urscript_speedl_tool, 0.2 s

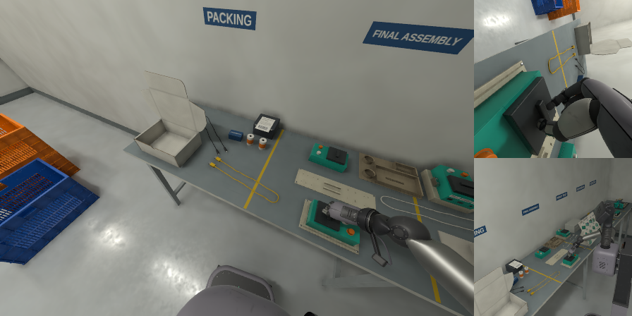R 322 544 203, 18 90 39, -89 -2 46, 9, tips 12 24 104, 13 55 105, 6 37 54, -8 35 48. Base. Camera 621, 0 77 64, 100 0 0

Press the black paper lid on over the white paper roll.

speedl(in_tool([-0.001, 0.001, 0.001, 0.00, 0.00, 0.00]), a=5)
rq_move(200)
set_thumb([0.003, -0.011, 0.002])
set_index([0.000, 0.006, 0.000])
set_middle([0.000, 0.002, 0.019])
set_ring([0.000, -0.004, 0.014])
set_base([0.000, 0.000, 0.00])
